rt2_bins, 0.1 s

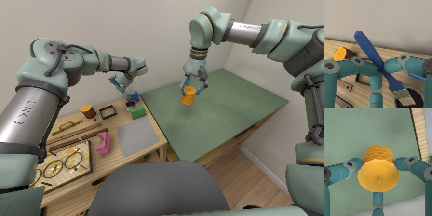R 509 -162 250, 0 0 -100, 49 87 0, 56, tips 0 -34 146, 30 18 146, -34 20 146. L 686 233 178, 36 68 -64, 88 -47 0, 8, tips 0 18 133, 8 -6 131, -4 -6 132. Base. Head -4 45. Camera 109 -6 548, 70 -5 -71, -6 -100 0

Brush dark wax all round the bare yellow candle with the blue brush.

0 128 128 128 128 128 128 181 128 128 128 128 128 128 128 128 128 124 124 122 128 128 128 255 128 125 126 125 130 126 131 130 125 128 128 128 128 128
